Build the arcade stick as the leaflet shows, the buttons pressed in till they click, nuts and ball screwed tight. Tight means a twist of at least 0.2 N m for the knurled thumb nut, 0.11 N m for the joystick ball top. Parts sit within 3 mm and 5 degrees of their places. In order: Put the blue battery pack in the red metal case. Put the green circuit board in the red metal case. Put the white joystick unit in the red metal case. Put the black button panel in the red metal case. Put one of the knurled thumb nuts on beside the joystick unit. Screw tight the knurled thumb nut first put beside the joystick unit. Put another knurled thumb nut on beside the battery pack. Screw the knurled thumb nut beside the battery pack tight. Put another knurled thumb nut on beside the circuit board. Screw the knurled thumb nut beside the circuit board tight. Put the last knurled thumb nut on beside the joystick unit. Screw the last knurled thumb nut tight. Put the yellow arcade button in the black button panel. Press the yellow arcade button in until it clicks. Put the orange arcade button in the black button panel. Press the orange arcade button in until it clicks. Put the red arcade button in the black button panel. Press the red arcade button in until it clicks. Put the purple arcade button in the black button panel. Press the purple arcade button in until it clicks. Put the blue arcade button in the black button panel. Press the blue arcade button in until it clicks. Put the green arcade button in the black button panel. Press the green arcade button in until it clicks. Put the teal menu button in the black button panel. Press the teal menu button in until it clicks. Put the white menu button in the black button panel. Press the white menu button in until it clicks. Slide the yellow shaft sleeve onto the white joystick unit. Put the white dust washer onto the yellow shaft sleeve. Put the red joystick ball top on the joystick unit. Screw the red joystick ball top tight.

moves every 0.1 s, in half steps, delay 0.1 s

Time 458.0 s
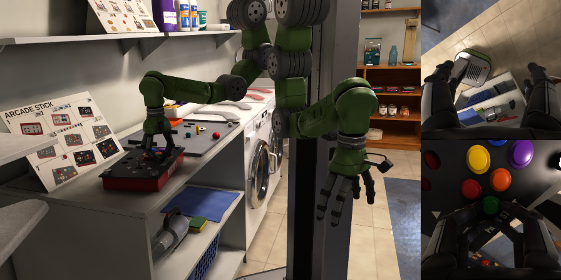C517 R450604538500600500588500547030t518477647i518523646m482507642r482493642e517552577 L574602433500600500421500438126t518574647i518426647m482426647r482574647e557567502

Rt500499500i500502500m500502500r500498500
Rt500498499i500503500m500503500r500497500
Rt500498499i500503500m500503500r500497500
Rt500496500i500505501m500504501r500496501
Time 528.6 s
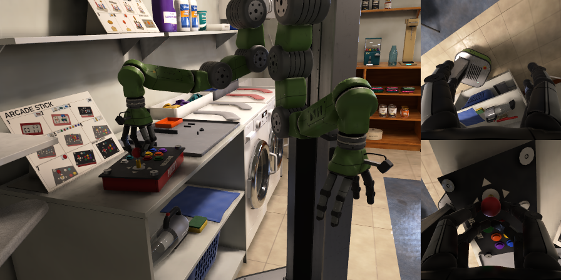C517 R437594527499600500412499547028t518479647i518522647m482506642r482493642e503539568 L574602433500600500421500438126t518574647i518426647m482426647r482574647e557567502

R501502502500500500500
hold
hold
R504500499500524500500
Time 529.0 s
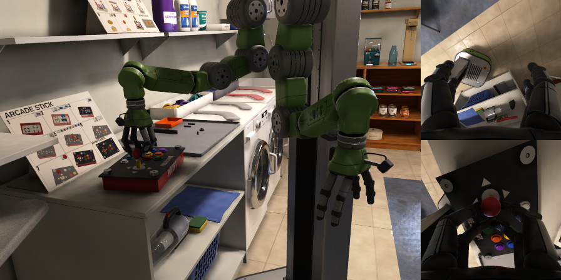C517 R437594527499600500412500547027t518479646i518522647m482506642r482493642e503539568 L574602433500600500421500438126t518574647i518426647m482426647r482574647e557567502

R508500497500550500500
R511500494500578500500
R511500490500598500500
R508500487500608500500
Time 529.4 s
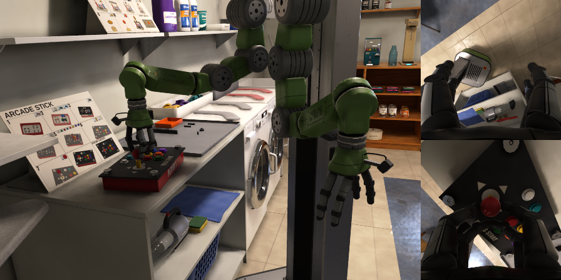C517 R439594525499600500458500591027t518479646i518522647m482506642r482493642e503541567 L574602433500600500421500438126t518574647i518426647m482426647r482574647e557567502

R506500485499610498500
R501500485497610499500
R497500484500610500500
R495500487500610500500
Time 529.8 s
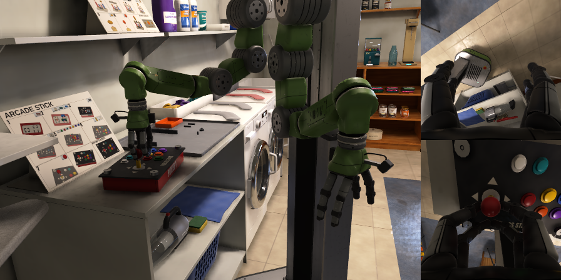C517 R439594521500600500529500596027t518479646i518522647m482506642r482493642e502544565 L574602433500600500421500438126t518574647i518426647m482426647r482574647e557567502

R492502488500612500500
R490502489500610500500
R487500494500610500500
R484500497498610501500
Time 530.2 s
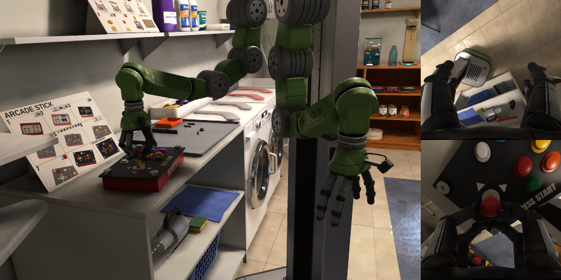C517 R437594519500600500590500543027t518479646i518522647m482506642r482493642e499546562 L574602433500600500421500438126t518574647i518426647m482426647r482574647e557567502

R483500500498610501500
R484500503498610501500
R484500508498610501500
R485500512500610500500
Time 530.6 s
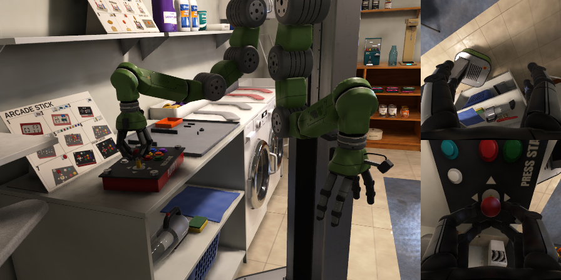C517 R433594519499600500593500462027t518479646i518522647m482506642r482493642e496548561 L574602433500600500421500438126t518574647i518426647m482426647r482574647e557567502

R488502513500608500500
R491500516498610501500
R494500519498610501500
R496502518500610500500
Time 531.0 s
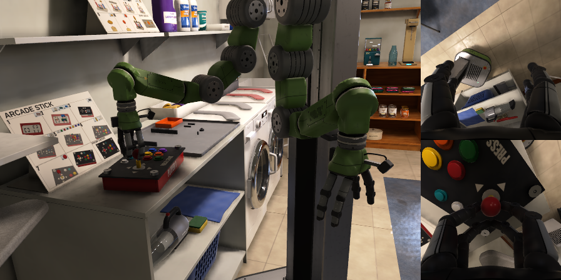C517 R431594521499600500535500406027t518479646i518522647m482506642r482493642e494550562 L574602433500600500421500438126t518574647i518426647m482426647r482574647e557567502

R500502519500610500500
R503500520500610500500
R507500519498610501500
R510502518498610501500
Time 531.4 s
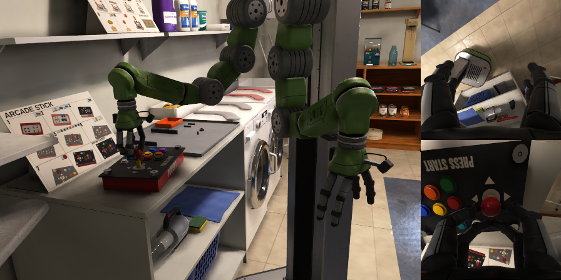C517 R431594525499600500455499411027t518479646i518522647m482506642r482493642e495552564 L574602433500600500421500438126t518574647i518426647m482426647r482574647e557567502

R513500514500610500500
R515502512499610498500
R516502509499606498500
R515500506500588500500
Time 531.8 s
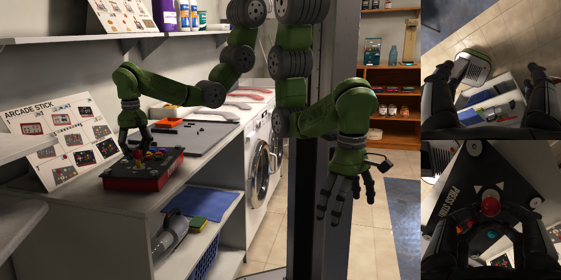C517 R434595527500600499402500480027t518479646i518522647m482506642r482493642e497555565 L574602433500600500421500438126t518574647i518426647m482426647r482574647e557567502

R511500502500566500500
R507500502500536500500
hold
hold
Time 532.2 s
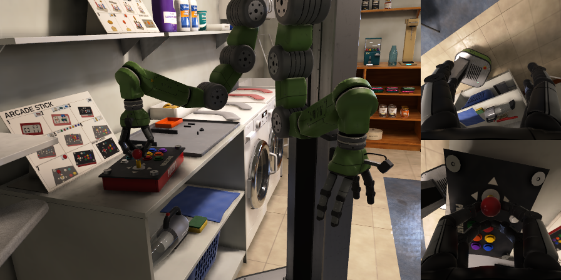C517 R435595527499600500400499503027t518479646i518522647m482506642r482493642e498556565 L574602433500600500421500438126t518574647i518426647m482426647r482574647e557567502

R501502502500496500500t500509497i500486495m500498499r500502499
R501500502500492500500t500503499i500495499m500499500r500501500
R499500503500480500500t500499500i500501500m500501500r500499500
R496502501500464500500t500499500i500501500
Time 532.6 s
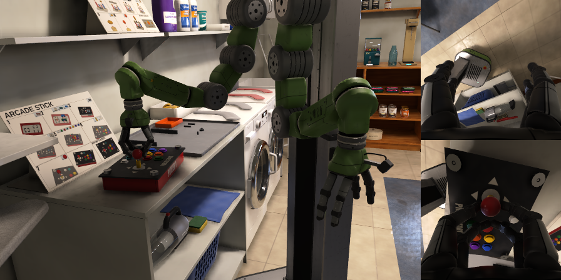C517 R435595527500600500400500495030t518477646i518523647m482507642r482493642e498556565 L574602433500600500421500438126t518574647i518426647m482426647r482574647e557567502

R492500501500434500500t500498500i500502500m500502500r500498500
R487498498500404500500t500498500i500502500m500503500r500497500
R487498494501392502500t500495500i500505500m500509501r500491501
R489498491501390502500t500496500m500514503r500486503
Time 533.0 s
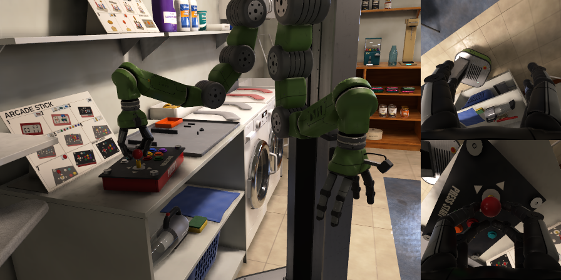C517 R432595527500600500422500437036t518474646i518526647m482511643r482489642e496554565 L574602433500600500421500438126t518574647i518426647m482426647r482574647e557567502

R492498488500390500500t500499500i500501499m500514503r500487503
R493498486500388500500i500499500m500510503r500490503
R497498484500388500500i500499500m500506502
R501498485500390500500r500497501
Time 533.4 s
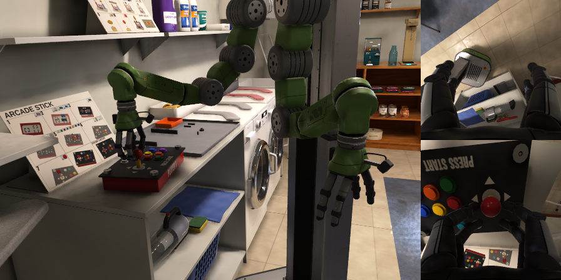C517 R430595523500600500495500400038t518473646i518527647m482525646r482475646e494551563 L574602433500600500421500438126t518574647i518426647m482426647r482574647e557567502

R506498485501390502500m500502500
R508498487499390503500r500499500
R511498488498390501500m500501500
R513498489500390500500
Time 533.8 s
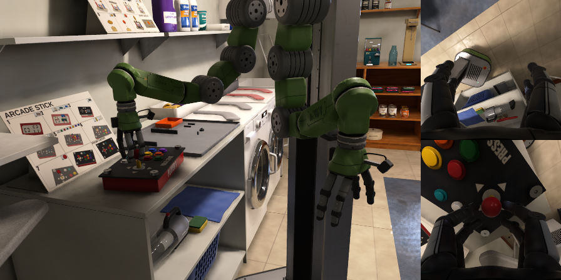C517 R432595520500600500570500429038t518473647i518527647m482527646r482474646e495549561 L574602433500600500421500438126t518574647i518426647m482426647r482574647e557567502

R516500492500390500500
R518498496500390500500
R519500500500390500500
R518498502501388502500
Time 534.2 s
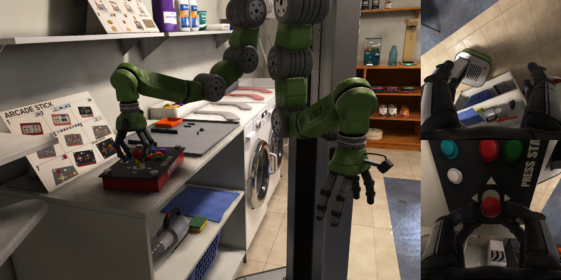C517 R435595518500600500600500504038t518473647i518527647m482527647r482473646e497548562 L574602433500600500421500438126t518574647i518426647m482426647r482574647e557567502

R517498507501390502500
R516498509500390500500
R515500512500390500500
R512500515500390500500
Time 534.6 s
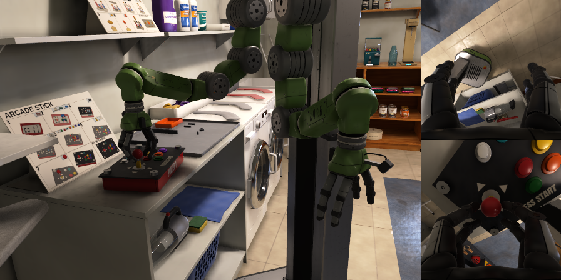C517 R438595520499600500556500583038t518473647i518527647m482527647r482473646e500546564 L574602433500600500421500438126t518574647i518426647m482426647r482574647e557567502

R510500518500390500500
R507498519500394500500
R503498516500410500500
R502500512500434500500
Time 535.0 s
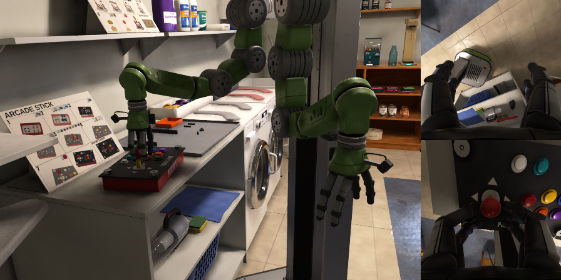C517 R439595523500600500493500600038t518473647i518527647m482527647r482473646e503544566 L574602433500600500421500438126t518574647i518426647m482426647r482574647e557567502

R501500508500464500500
hold
hold
hold
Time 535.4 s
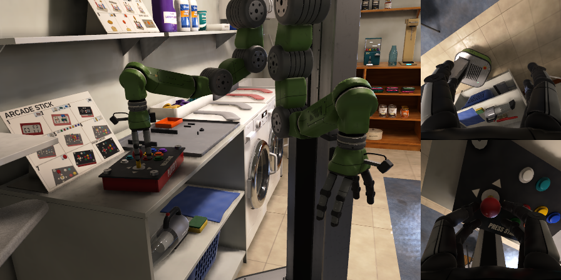C517 R439595524500600500477500597038t518473647i518527647m482527647r482473646e503544566 L574602433500600500421500438126t518574647i518426647m482426647r482574647e557567502

hold
R503498501
hold
R503498501
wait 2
R501494504t500503500i500497500m500497500r500502500
R503492503500504500500t500508500i500491500m500492500r500508500
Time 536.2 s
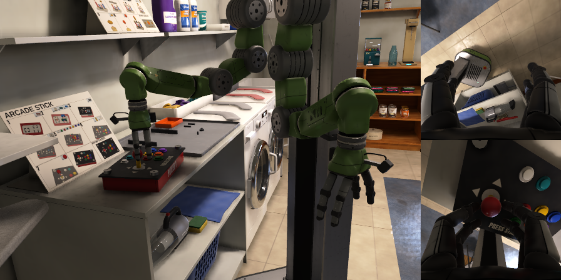C517 R439594524500600500477500597037t518474646i518526647m482526647r482474646e503544567 L574602433500600500421500438126t518574647i518426647m482426647r482574647e557567502

R503494501500516500500t500501500i500497500m500497500r500502500
R503498497500532500500t500504499i500493498m500493498r500507498
R501498491500564500500t500509497i500487495m500489496r500511496
R500498487500594500500t500512496i500485494m500486495r500514495
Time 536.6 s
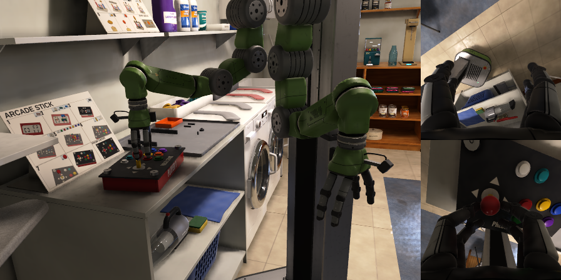C517 R440594523500600500505500600029t518477647i518522646m482517645r482482645e503544566 L574602433500600500421500438126t518574647i518426647m482426647r482574647e557567502

R497498486500608500500i500486495
R494498487500610500500t500513496i500483495m500493498r500507498
R490498489500610500500
R489498491500610500500r500502500
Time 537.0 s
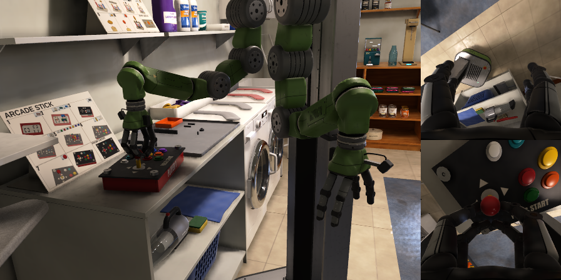C517 R438594519500600500582500557028t518478646i518522646m482507642r482493641e500547563 L574602433500600500421500438126t518574647i518426647m482426647r482574647e557567502

R487500494500610500500
R485500499500610500500
R484498501500610500500
R485498505500610500500
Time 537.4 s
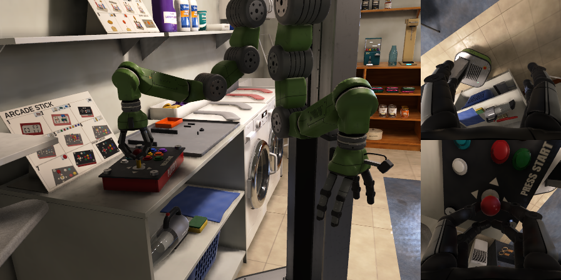C517 R434594518500600500597500478028t518478646i518522647m482507642r482493642e496548561 L574602433500600500421500438126t518574647i518426647m482426647r482574647e557567502

R486498509501610502500
R488498513501610502500
R490500514498610501500
R493500517498610501500
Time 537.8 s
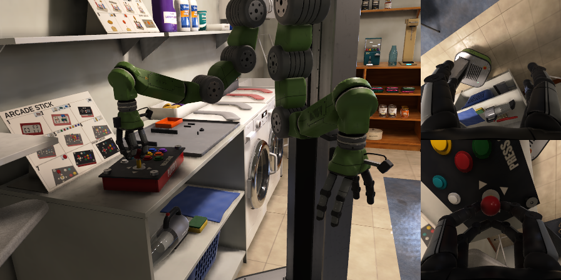C517 R431594520500600500558500419028t518478646i518522646m482507642r482493642e494550561 L574602433500600500421500438126t518574647i518426647m482426647r482574647e557567502

R496498518500610500500
R498500520500610500500
R503500520500608500500
R507500519500610500500
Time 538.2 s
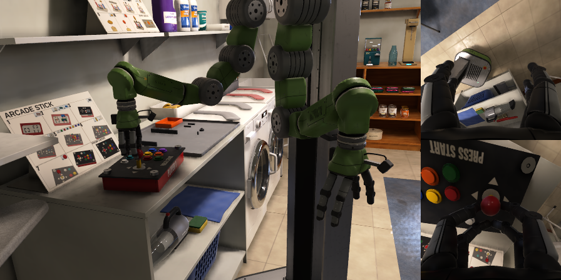C517 R431594524500600500470500405028t518478646i518522646m482507642r482493642e494552563 L574602433500600500421500438126t518574647i518426647m482426647r482574647e557567502

R510500518500610500500
R512500517500610500500
R515500514499610498500
R516500509499608498500
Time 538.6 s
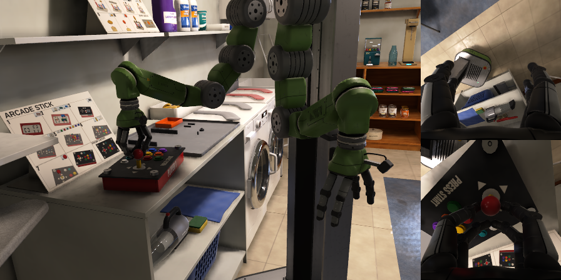C517 R433594527500600500414499449028t518478646i518522647m482507642r482493642e496555565 L574602433500600500421500438126t518574647i518426647m482426647r482574647e557567502

R517500507500608500500
R518498504500606500500
R517498500500590500500
R512498498500566500500
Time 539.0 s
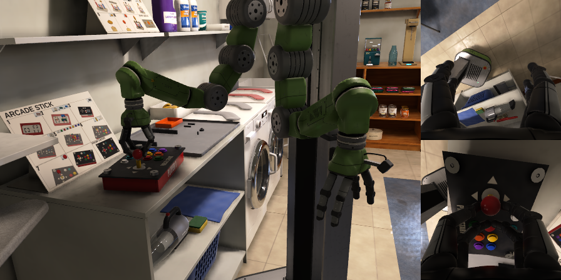C517 R436594528499600500403499523028t518478646i518522647m482507642r482493642e499558566 L574602433500600500421500438126t518574647i518426647m482426647r482574647e557567502

R506498500499534498500
R503498501500512500500
R501498502500502500500
hold
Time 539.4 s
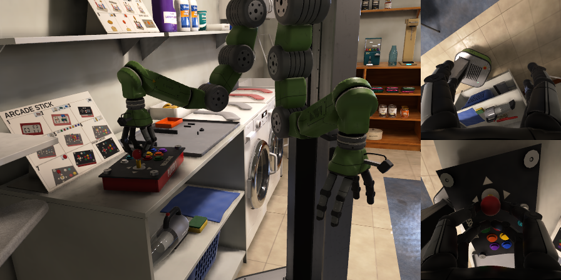C517 R437594527500600500408500538028t518478646i518522647m482507642r482493642e499558565 L574602433500600500421500438126t518574647i518426647m482426647r482574647e557567502

hold
R501498502500496500500t500509497i499487496m500499500
R501498502500492500500t500503499i500495499r500501500
R499498503500480500500t500499500i500501500m500501500r500499500
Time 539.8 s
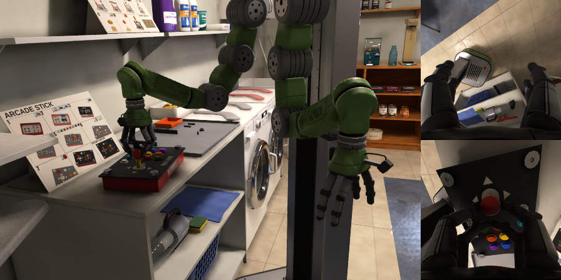C517 R437594527500600500406500535029t518478646i518522647m482507642r482493642e499558565 L574602433500600500421500438126t518574647i518426647m482426647r482574647e557567502

R497498503500464500500t500499500i500501500r500498500
R493500505500434500500t500499500i500502500m500502500r500498500
R488500502500406500500t500498500i500502500m500503500r500497500
R485498499498394501500t500495500i500504500m500508502r500492502
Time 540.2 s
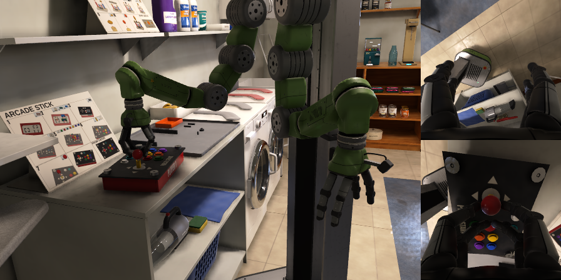C517 R435594528500600500401500489034t518476647i518525647m482509642r482491642e497556565 L574602433500600500421500438126t518574647i518426647m482426647r482574647e557567502

R486498496498392501500t500497500i500504499m500513503r500487503
R487498494500392500500t500499500i500502500m500513504r500487504
R489498491501392502500i500499500m500510503r500490503
R492498488501392502500i500499500m500506502
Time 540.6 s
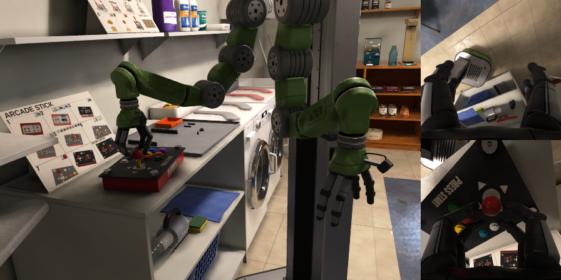C517 R432594526500600500440500420040t518473647i518528647m482523646r482477646e495554564 L574602433500600500421500438126t518574647i518426647m482426647r482574647e557567502

R495498485500392500500m500504501r500497501
R499498484500390500500r500498500
R501498485500392500500
R506498485500392500500r500499500
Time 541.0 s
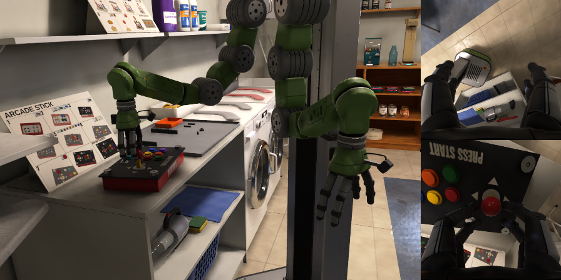C517 R431594522500600500528500404039t518473647i518527647m482526647r482474646e494551562 L574602433500600500421500438126t518574647i518426647m482426647r482574647e557567502

R508498487498392501500
R513500489498392501500
R516500492501392502500
R516498492501392502500
